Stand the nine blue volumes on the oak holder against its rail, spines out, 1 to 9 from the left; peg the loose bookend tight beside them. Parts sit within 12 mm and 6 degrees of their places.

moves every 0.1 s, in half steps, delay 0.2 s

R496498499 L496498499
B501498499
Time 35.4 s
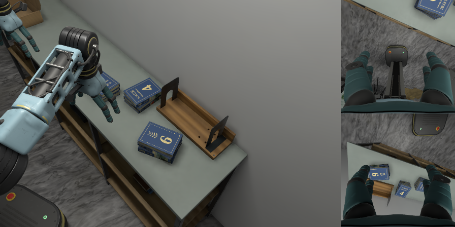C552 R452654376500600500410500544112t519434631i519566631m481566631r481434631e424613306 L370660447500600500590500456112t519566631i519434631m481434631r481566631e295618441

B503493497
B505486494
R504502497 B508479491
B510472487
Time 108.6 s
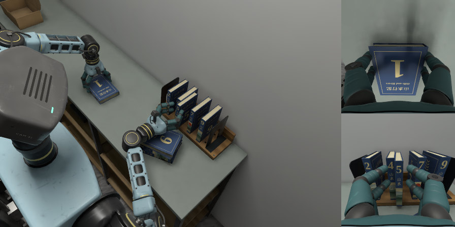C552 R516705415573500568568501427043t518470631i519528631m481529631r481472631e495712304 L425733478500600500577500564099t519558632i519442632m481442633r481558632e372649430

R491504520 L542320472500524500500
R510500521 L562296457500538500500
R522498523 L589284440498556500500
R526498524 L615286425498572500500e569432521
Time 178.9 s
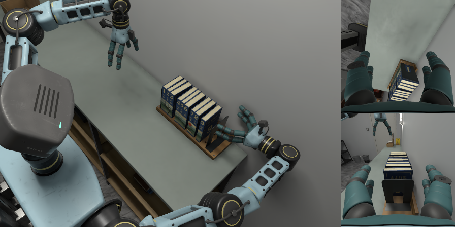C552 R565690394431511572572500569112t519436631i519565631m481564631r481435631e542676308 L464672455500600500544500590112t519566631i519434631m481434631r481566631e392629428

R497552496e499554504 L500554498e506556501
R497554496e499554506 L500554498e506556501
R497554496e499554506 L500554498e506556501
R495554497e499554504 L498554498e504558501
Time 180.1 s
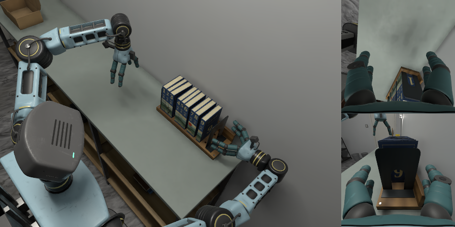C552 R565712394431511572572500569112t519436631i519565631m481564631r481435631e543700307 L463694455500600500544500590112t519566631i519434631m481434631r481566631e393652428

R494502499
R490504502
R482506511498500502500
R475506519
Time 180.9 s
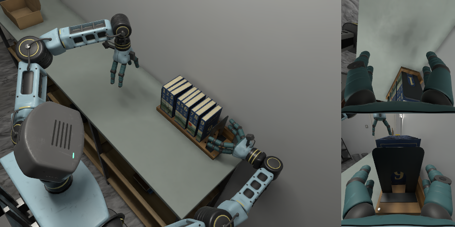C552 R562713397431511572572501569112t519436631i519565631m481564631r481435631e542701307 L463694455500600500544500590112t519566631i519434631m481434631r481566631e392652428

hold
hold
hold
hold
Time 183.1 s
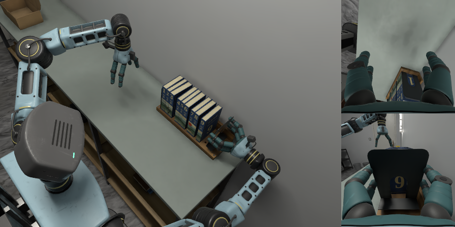C552 R561709397431494572572501569097t519444631i519557632m481557632r481444632e541704307 L464694455500600500544500590112t519566631i519434631m481434631r481566631e392652428

R460496513
R461496521
R462496525
R462498529
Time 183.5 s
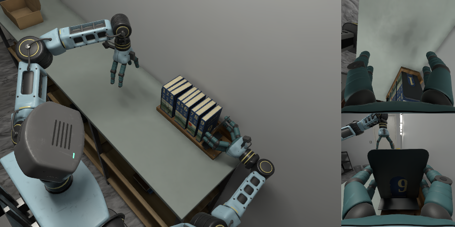C552 R556709398431491572572500569097t519444631i519557632m481557632r481444632e540710304 L463694455500600500544500590112t519566631i519434631m481434631r481566631e392652428

R463498531
R465498532
R465498532
R466498528
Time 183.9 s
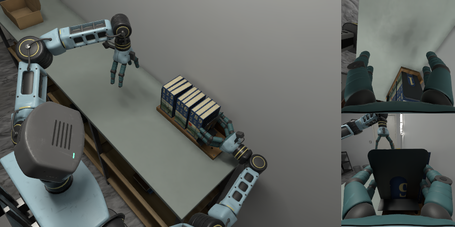C552 R551709403431491572572501569097t519444631i519557632m481557632r481444632e539712305 L464694455500600500544500590112t519566631i519434631m481434631r481566631e393652428

R470498526
R475498519
R480498516
hold
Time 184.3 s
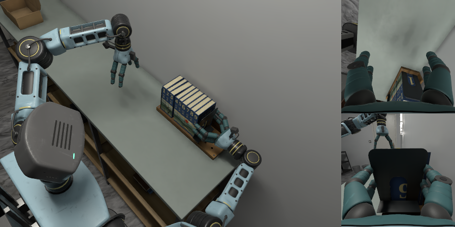C552 R547709407431491572572500569097t519444631i519557632m481557632r481444632e538713307 L464694455500600500544500590112t519566631i519434631m481434631r481566631e393652428

R491498506
R500498498
R509498492505498503500
R515498493
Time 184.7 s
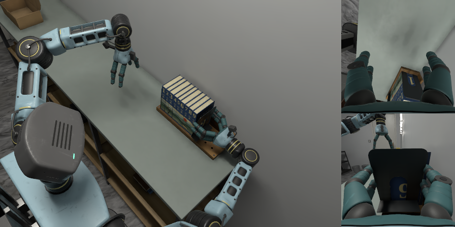C552 R546709409431492572572500569097t519444631i519557632m481557632r481444632e537713308 L464694455500600500544500590112t519566631i519434631m481434631r481566631e393652428

R519498495505500503500
R518498501
R515498505
R509498505
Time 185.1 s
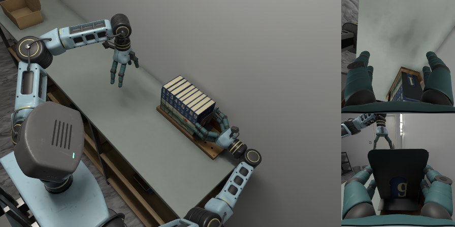C552 R548709408431490572572500569097t519444631i519557632m481557632r481444632e537712309 L463694455500600500544500590112t519566631i519434631m481434631r481566631e392652428

hold
Rt500536500m500445494r500553494
hold
hold
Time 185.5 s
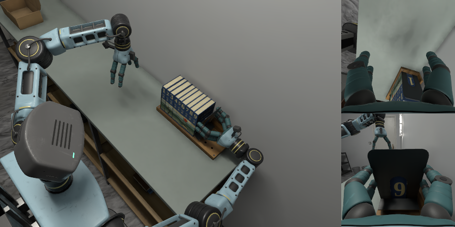C552 R550709409431489572572500569097t519444631i519557632m481557632r481444632e536710313 L463694455500600500544500590112t519566631i519434631m481434631r481566631e392652428

hold
hold
R499498496
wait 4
R498496498
R498498498
R498500498
R498504498
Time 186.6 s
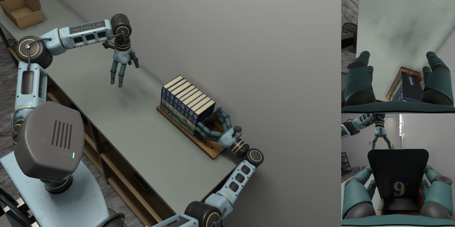C552 R550709409431489572572500569097t519444631i519557632m481557632r481444632e536709313 L463694455500600500544500590112t519566631i519434631m481434631r481566631e392652428

R496506499498500500500
R494506499496500499500
R492504501493500495500
R490504504492500491500
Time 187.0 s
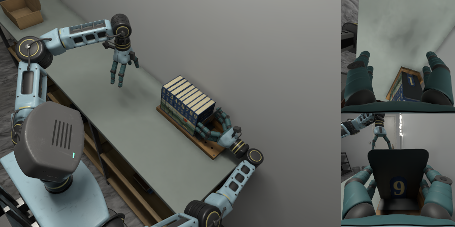C552 R550710410431489572572501569097t519444631i519557632m481557632r481444632e536709314 L463694455500600500544500590112t519566631i519434631m481434631r481566631e392652428

R489504504490500490500
R489506506490500490500
R491506506490500490500
R490506504490500492500
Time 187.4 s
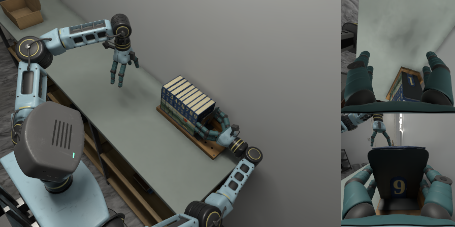C552 R549711411431496572572501569097t519444631i519557632m481557632r481444632e536709313 L463694455500600500544500590112t519566631i519434631m481434631r481566631e392652428

R492508501493500493500
R494506501t500537500r500552495
hold
hold
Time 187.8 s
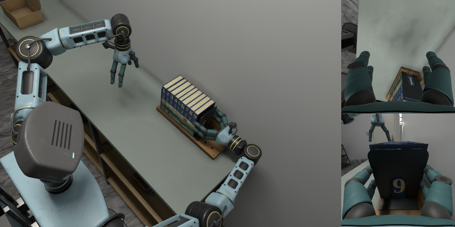C552 R548713412431502572572501569097t519444631i519557632m481557632r481444632e537708313 L463694455500600500544500590112t519566631i519434631m481434631r481566631e392652428

hold
R497500496498500500500
hold
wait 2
Rt500528501i500458499m500458499r500540499
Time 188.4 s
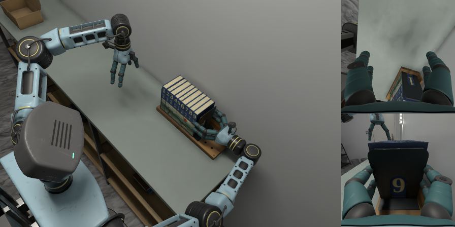C552 R548713412431503572572501569097t519444631i519557632m481557632r481444632e537708313 L463694455500600500544500590112t519566631i519434631m481434631r481566631e393652428

R497502496t500509501i500486502m500486502r500513502
Rt500499500i500501500m500501500r500499500
R499502496t500497500i500503500m500503500r500497500
Rt500495501i500504501m500504501r500495501
R503500493t500493500i500505500m500505500r500493499
R511498484t500495500i500503500m500503500r500496499
R523496470t500498500r500498499
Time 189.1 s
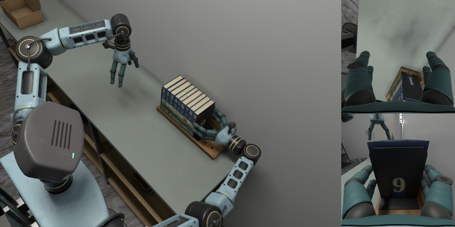C552 R548714412431503572572501569105t519440631i519561631m481561631r481440632e537708313 L463694455500600500544500590112t519566631i519434631m481434631r481566631e392652428

R534492451
R541484434e523494459
R532466417
R516446404
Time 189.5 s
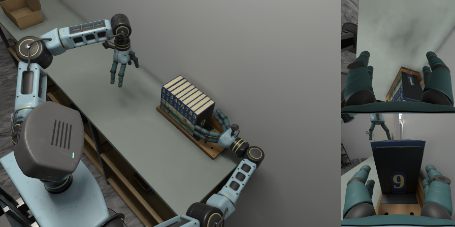C552 R551713409431503572572501569112t519435631i519565631m481565631r481436632e538708311 L463694455500600500544500590112t519566631i519434631m481434631r481566631e393652428

R491428402
R470418408
R456420422
R453428439
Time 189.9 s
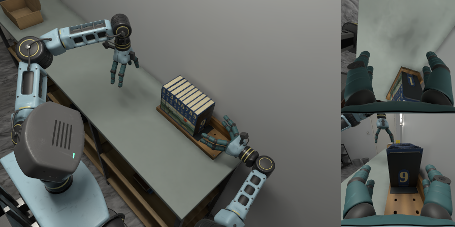C552 R555707395431504573573501569112t519435631i519565631m481565631r481436632e543710297 L464694455500600500544500590112t519566631i519434631m481434631r481566631e393652428

R462448458
R475468476
R486484488
R493492495
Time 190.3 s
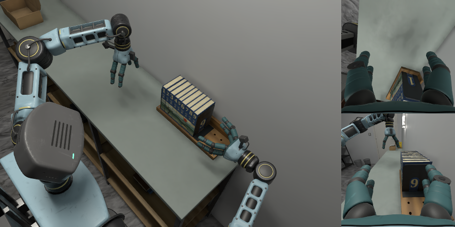C552 R549695385431504573573501569112t519435631i519565631m481565631r481436632e544711283 L463694455500600500544500590112t519566631i519434631m481434631r481566631e393652428

hold
hold
hold
hold
hold
